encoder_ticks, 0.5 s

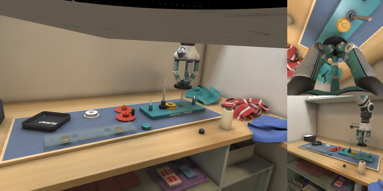R joints 5 60 70 0 51 -10, 723 -52 144, 0 0 -100, 100 9 0, 11, tips 0 -14 146, 14 -5 147, 8 11 147, -8 11 146, -13 -4 147. Torso joints 861. Camera -28 181 289, 96 -8 -27, -7 -100 5
2101,2727,2839,2050,2623,1935,11,0,-14,146,14,-5,147,8,11,147,-8,11,146,-13,-4,147,861

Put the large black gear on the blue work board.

2026,2715,2801,2050,2675,2010,0,0,-3,140,-2,1,137,-1,-2,137,1,-2,137,3,-1,137,861
